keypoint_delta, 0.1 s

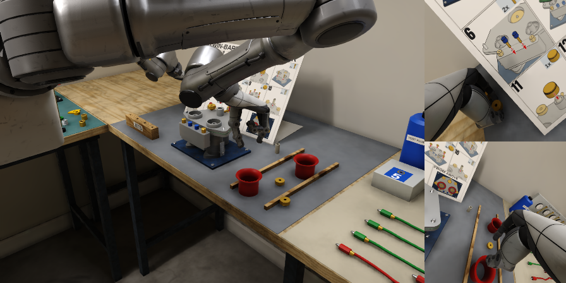R 90 408 824, 6 100 -6, 94 -3 35, 22, tips 14 24 134, 17 77 136, 7 47 80, -11 43 71. L -95 519 1413, 0 100 0, -77 0 -64, 13, tips 15 -30 134, 16 -71 135, 7 -47 80, -11 -44 71. Base. Camera 537, -1 45 89, 100 2 0

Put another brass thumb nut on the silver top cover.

R534530464493499499497500513t500500500i500500500m500501500r500500500 L500500500503500503497500497t500497500i500504500m500500500r501500500 B500500500
